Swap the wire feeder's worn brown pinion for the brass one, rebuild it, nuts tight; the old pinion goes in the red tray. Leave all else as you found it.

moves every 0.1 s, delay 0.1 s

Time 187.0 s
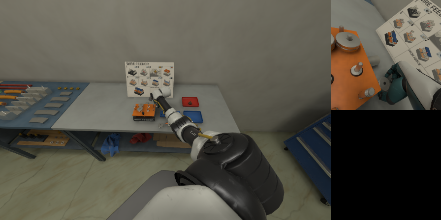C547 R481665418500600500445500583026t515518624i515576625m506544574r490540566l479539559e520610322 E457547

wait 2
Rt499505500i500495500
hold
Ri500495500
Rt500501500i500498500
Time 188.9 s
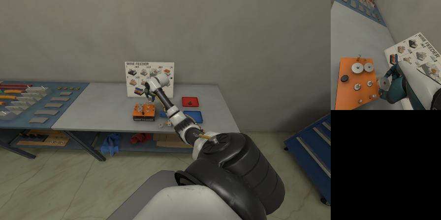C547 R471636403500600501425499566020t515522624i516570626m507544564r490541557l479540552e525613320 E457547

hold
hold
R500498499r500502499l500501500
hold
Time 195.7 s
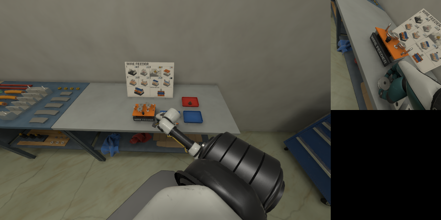C547 R491665366500600500445500583020t515523624i515571625m507543571r490540564l479539558e556628285 E457547

R499488499i501486497m500500497r500500497l501501498
R498478500m500500497r500500497l500500498
R496467502500499500500
R490458508500496500500m500500497r500501497l500500498
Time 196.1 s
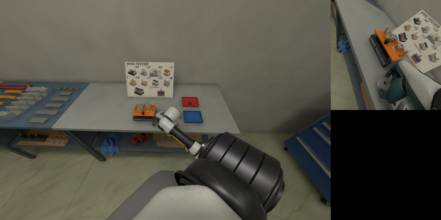C547 R491661366500600500445500584019t515523624i515571625m507543568r490540561l479540555e557627286 E457547

R481454517500493500500
R471457526500489500500m500500497r500501498l500501498
R463463534500485499500
R461472537500484499500m500501498r499501499
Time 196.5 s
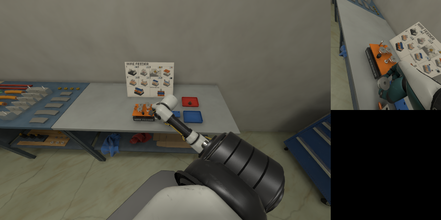C547 R484643373500600500437500578019t515523624i515571625m507543565r490541558l479540553e550624299 E457547

R463483534500485500500
R471493526500488501500m500501499r500501499l500501499
R482497516501492501500
R491497508501496500500
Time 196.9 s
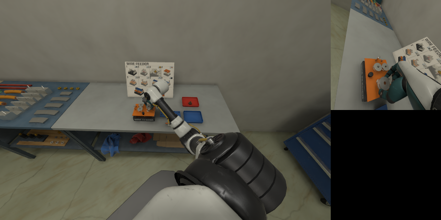C547 R470636386500600499422501563020t515523624i515571625m507544563r490542557l478541552e531620312 E457547

Rr499501499
R499498499
hold
hold
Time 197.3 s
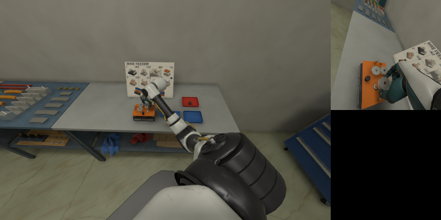C547 R468636389500600500420500560020t515523624i515571625m507545562r490542556l478542551e527618314 E457547

hold
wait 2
R501497498
hold
hold
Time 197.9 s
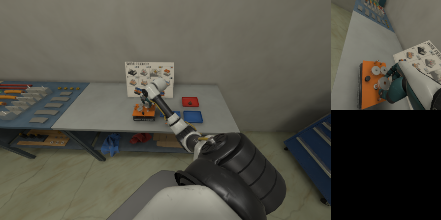C547 R468636389500600500420500560020t515523624i515571625m507545562r489542556l478542551e527619314 E457547

R500498498
hold
R500499498
R500502498
R500507498
R500512498
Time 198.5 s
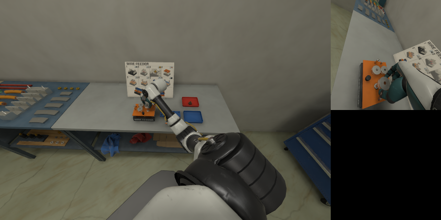C547 R468637388500600500420500560020t515523624i515571625m507545562r489542556l478542551e527619313 E457547

R500515498
R500516498
R500515499
R500510499
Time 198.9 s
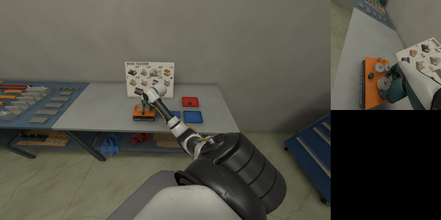C547 R468645388500600500420500560020t515523624i515571625m507545562r489542556l478542551e528620311 E457547

R500505498
R500501498
hold
hold
Rt500507499i501493499
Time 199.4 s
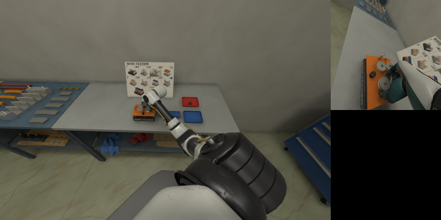C547 R468647388500600500420500560020t515523624i515571625m507545562r489542556l478542551e528621310 E457547

R500497499t500499500i500499500
R500496499t500498500i500502500
R500495498t500496500i500504500
R502490497500501500500t500489500i500510500m500499503r500499502l500499501
R506485496500504500500t500489500i500510500m500499507r500498506l501497503
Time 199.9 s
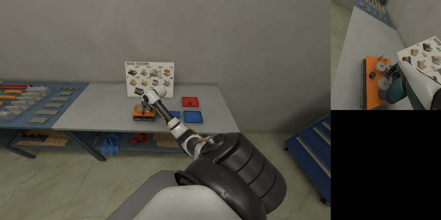C547 R468646388500600500420500560025t515519624i515575625m507545563r489542556l478542551e528621310 E457547

R515481491500511500500t500493500m500498507r500499505l501498505
R526481486500518500500i500502500m500500506l501499503
R539491481500526500500m500500505r500500502l500500502
R547506477500533500500r500500502l500500502
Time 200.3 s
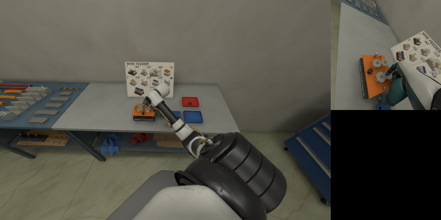C547 R476640385500600500433500574038t515510624i515583625m507543571r490541561l479539555e534622309 E457547

R551522475500536500500
R551532475500536500500r500500502l501500502
R545533478500532500500r500500502
R538528481500527499500r500500502l501500502
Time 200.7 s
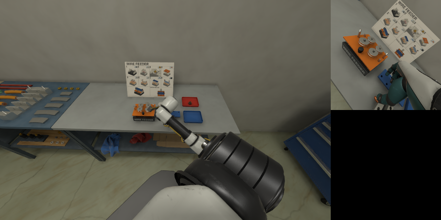C547 R497649375499600500477500597038t515510624i515583625m507543574r490541564l479539558e552626296 E457547

R527518487500520499500m499500501
R516509492500512499500r500499501l500500501
R507503496
hold
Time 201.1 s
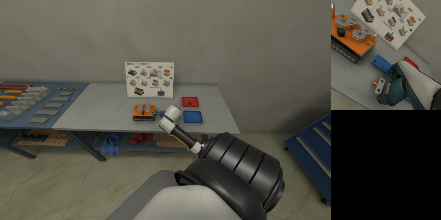C547 R507656370500600501502499600038t515510624i515583625m506543574r490540566l479539559e559626287 E457547

hold
hold
R499499499500501500500
R499500499
R499503499
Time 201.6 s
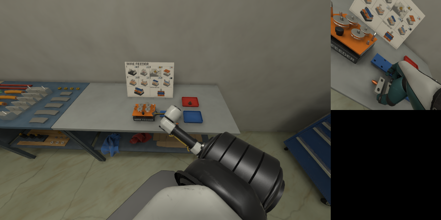C547 R507656370500600501503499600038t515510624i515583625m506543574r490540566l479539559e559626287 E457547

R499507500
R499513500
R499516499
R499513499
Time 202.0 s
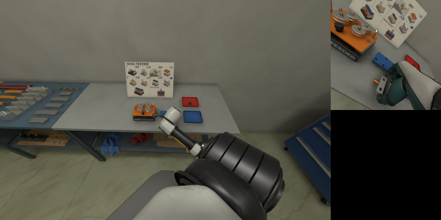C547 R507661370500600500503500600038t515510624i515583625m506543574r490540566l479539559e558627285 E457547

R499508499
hold
hold
hold
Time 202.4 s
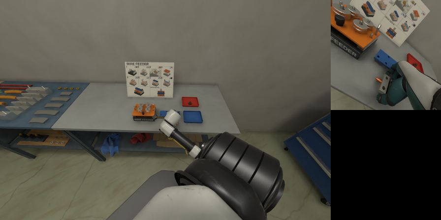C547 R507664370500600500503500600038t515510624i515583625m506543574r490540566l479539559e557628283 E457547

hold
hold
R499499501
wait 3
Rt500510500i500495500
hold
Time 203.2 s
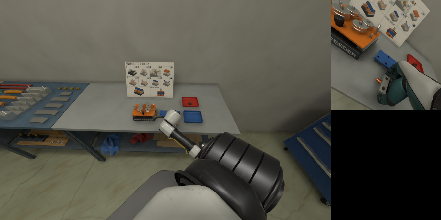C547 R507664371500600500503500600038t515510624i515583625m506543574r490540566l479539559e557628284 E457547

Rt500504500i500495500
Ri501496500
Rt501508499i502488499m501500498r500500498l500500498
Rt501518497i502482497m501500497r500500497l501500497
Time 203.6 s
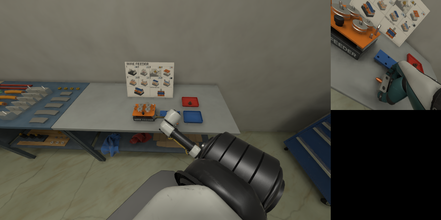C547 R507664371500600501503499600031t515515625i515580625m506543574r490540566l479539559e557628284 E457547

R497494500t502520496i502481497m500500497
R493486501t502522495i502480496m500500497r500500497l501501497
R483474505t501521496m500500497r500500497
R468461511i501479496m500500497l500501498
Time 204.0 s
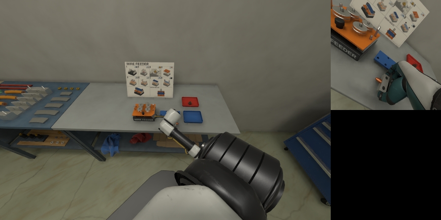C547 R506662371500600501503500600029t515517624i516578625m506543571r490540562l479539556e556628284 E457547

R454453517m500500497r500501497l500500498
R443450521
R439455523t502521496m500500497r500501497l500501498
R437462523
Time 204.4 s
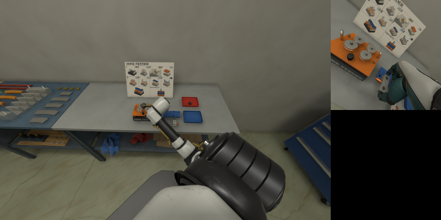C547 R489645377500600501503499600029t515517624i514578625m506543567r490541559l479540553e531630293 E457547

R437472523m500500497r500501498l500501498
R439485522
R441495521
R446501518t501521496i503479496m500502499r500501499l500501500
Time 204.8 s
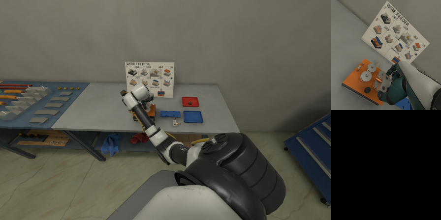C547 R464633387500600500503500600029t515517624i514578625m506543564r490542557l478541551e501620302 E457547

R456503515
R471505510
R485504505
R494502501
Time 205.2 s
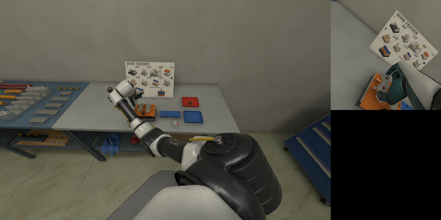C547 R446635394501600500503500600030t515517624i515578625m506545563r490542556l478542551e488610306 E457547

hold
hold
hold
hold
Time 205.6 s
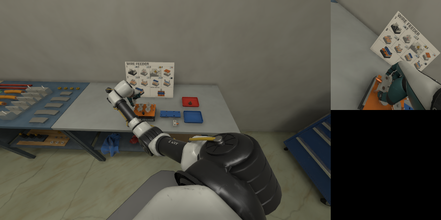C547 R444636395500600500503500600030t515517624i515578625m506545563r490542556l478542551e486609306 E457547

R501499498
R502499498
hold
hold
hold
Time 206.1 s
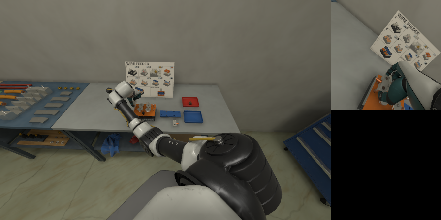C547 R444636395500600500503500600030t515517624i515578625m506545563r490542556l478542551e487610306 E457547

hold
R500500498
R500502498500500501500
R500504498
R500503498
R500503498500499500500
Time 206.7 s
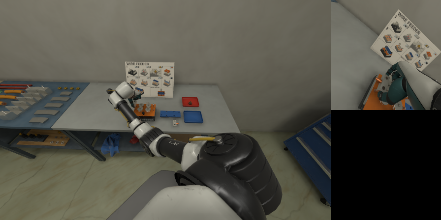C547 R444638394499600500503500600030t515517624i515578625m506545563r490542556l478542551e487610305 E457547

R500503498
R500503499500500500500
R500504499
R500504499
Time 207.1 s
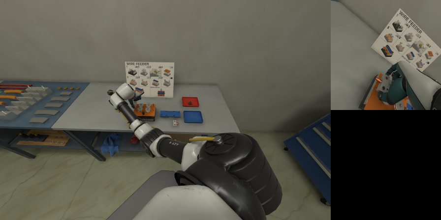C547 R444640394499600500503500600030t515517624i515578625m506545563r490542556l478542551e488611305 E457547

R500504498
R500503498
R499503498
R499503498
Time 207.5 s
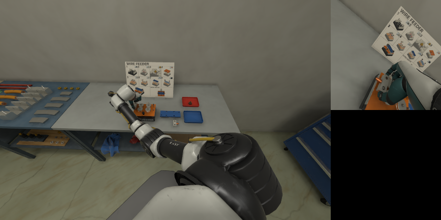C547 R444642394499600500503500600030t515517624i515578625m506545563r490542556l478542551e488611305 E457547

R500503498
R500504499
R500504499
R500503499
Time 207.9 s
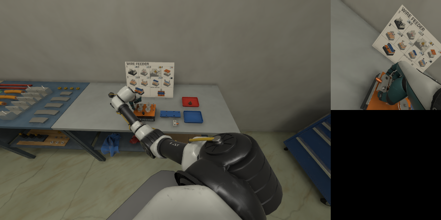C547 R444644394499600500503500600030t515517624i515578625m506545563r490542556l478542551e488612304 E457547

R500503499
R500503499
R500503498
hold
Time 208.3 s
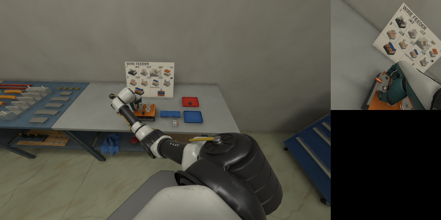C547 R444647394499600500503500600030t515517624i515578625m506545563r490542556l478542551e489612304 E457547

hold
Rt500516498i501484498
R500497499t500505500i500495500
R500496499t500499500i500501500
R500495499t500497500i500503500
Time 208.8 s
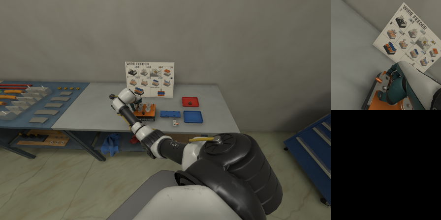C547 R444647394499600500503500600031t515516625i514578625m506545563r490542556l478542551e489612304 E457547

R500489499t500495500i500505500
R501483498t500494500i500505500m500499505r500500503l501498503
R505479496t500497500i500502500m500499506r500499504l500499503
R512481494m500500506r500498507l500499504
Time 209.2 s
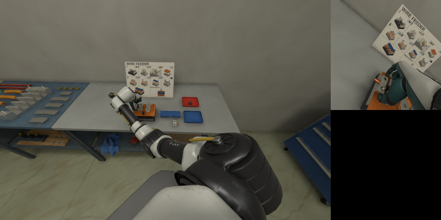C547 R444644394499600500503500600038t515511625i514584625m506545564r490542557l478541552e488612304 E457547

R527488490m500500506r500500504
R540495486m500499505r500500503
R552498482r500500502l501498503
R556499480m500500502l501498503
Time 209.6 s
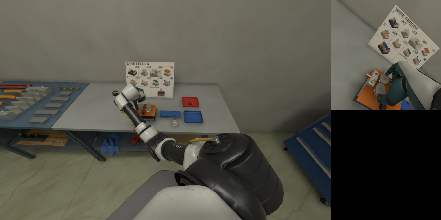C547 R455639391499600500503500600039t515510625i514584625m506544572r490541563l478540556e496617302 E457547

R558505479r500500502l501499503
R557512479r500500502
R558525479r500499501
R557534479r500499501
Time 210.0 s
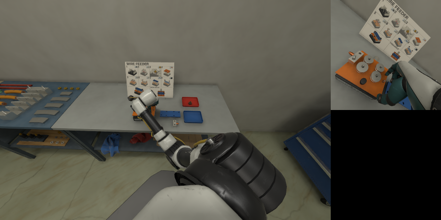C547 R478642383499600501503499600039t515510625i514584625m506544574r490541565l479539559e518627297 E457547

R558533479500500499500
R557524480
R552513482
R545505484
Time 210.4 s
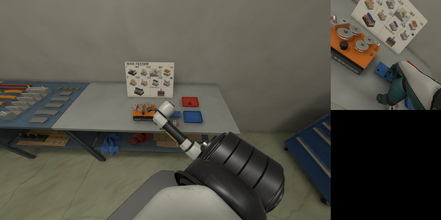C547 R502655375500600501503499600039t515510625i514584625m506544574r490540566l479539559e550628290 E457547

R530501488
R518500492
R507499496
hold
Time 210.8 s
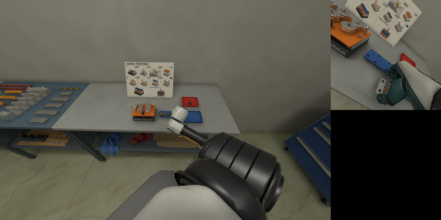C547 R516657370499600501503499600039t515510625i514584625m506544574r490540566l479539559e574617289 E457547

R499499500
hold
hold
R499499500
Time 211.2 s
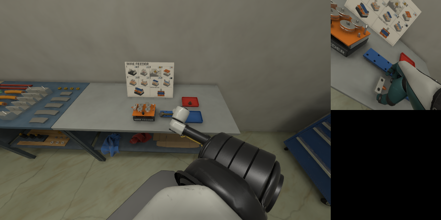C547 R517656369500600501503499600039t515510625i514584625m506544574r490540566l479539559e576616290 E457547

hold
R498499501
hold
hold
hold
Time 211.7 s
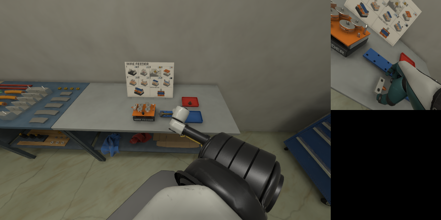C547 R517657370500600500503500600039t515510625i514584625m506544574r490540566l479539559e575616290 E457547

R499503500
R499508500
R498512499
R498515499
R499512500
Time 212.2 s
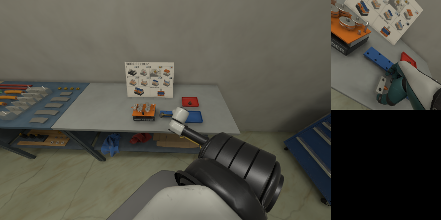C547 R517660370500600500503500600039t515510625i514584625m506544574r490540566l479539559e573618288 E457547

R499508500
hold
hold
hold
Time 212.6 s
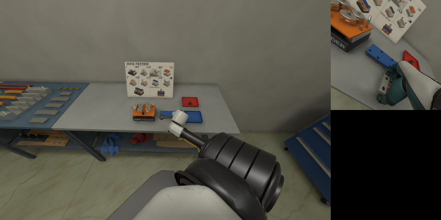C547 R517664370500600500503500600039t515510625i514584625m506544574r490540566l479539559e571620286 E457547

Rt500510500i501489500
Rt500504500i501495500r500500499
Ri500497500r499500500
Rt500503499i500495499
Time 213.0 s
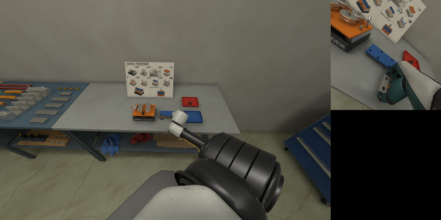C547 R517664370500600501503499600032t515514625i515579626m506544574r490540566l479539559e571620286 E457547

Rt501512498i501486498m500500497r500501498l500501498
Rt501520497i502480497r500500497l501500497
R498495500t501520497i502481497m500500497l501500497
R496489502t501522496i502479496m500500497r500500497l501500497
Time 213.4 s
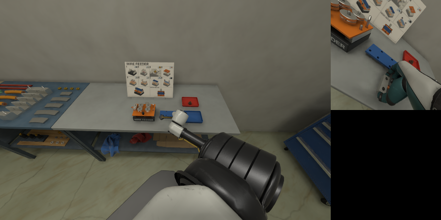C547 R517664370500600500503500600030t515515624i515576625m506544572r490540564l479539557e571620286 E457547

R488478507m500500497r500500497
R477466513m500500497r500500497l500500498
R464458520m500500497r500500497l500500498
R454456526
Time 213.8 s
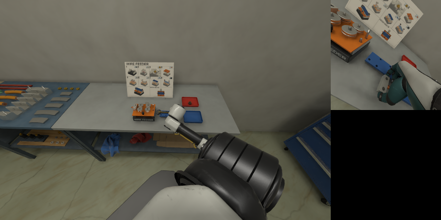C547 R510654374499600501503499600030t515515624i514576625m506544568r490540560l479539554e567621290 E457547

R450457529m500500497r500501497l500501498
R447458530
R451467528m500500497
R457479525
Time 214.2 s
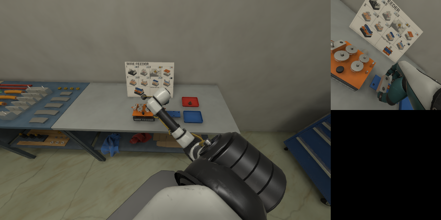C547 R490637386500600500503500600030t515515624i514576625m506544565r490541557l479540552e536626302 E457547

R467491519m500501498r500501499l500501499
R478501512
R488505505
Rr499502499l500501500
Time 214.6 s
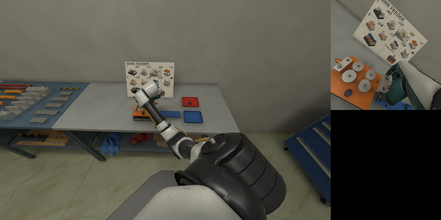C547 R478635393500600500503500600030t515515624i514576625m506545562r490541556l478541551e516622307 E457547

R499499499
hold
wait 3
R501497497
hold
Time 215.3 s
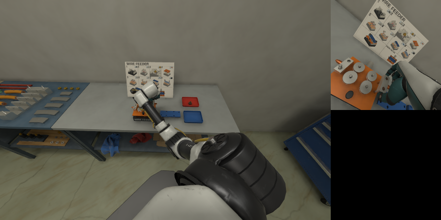C547 R477636394500600500503500600030t515515624i514576625m506545562r489543556l478542551e515622307 E457547

hold
hold
R500500499
R500502499500500499500
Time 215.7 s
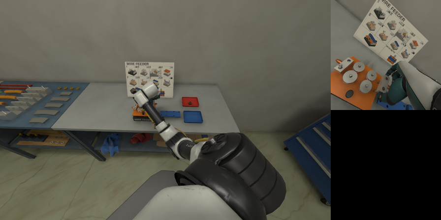C547 R478636393500600500503500600030t515515624i514576625m506545562r489543556l478542551e515622307 E457547

R500503499
R499503499500500499500
R500503499
R500504498
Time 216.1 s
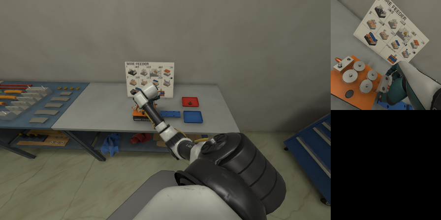C547 R478638393501600500503500600030t515515624i514576625m506545562r489543556l478542551e515622306 E457547

R500504498
R500504498
R500503499
R500503499
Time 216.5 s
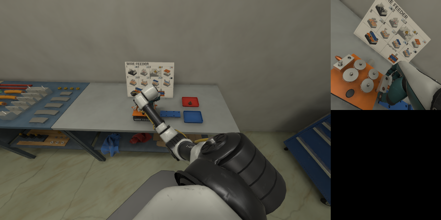C547 R478640393501600500503500600030t515515624i514576625m506545562r489543556l478542551e515623305 E457547

R499503499
R500504498
R500503498
R500503499
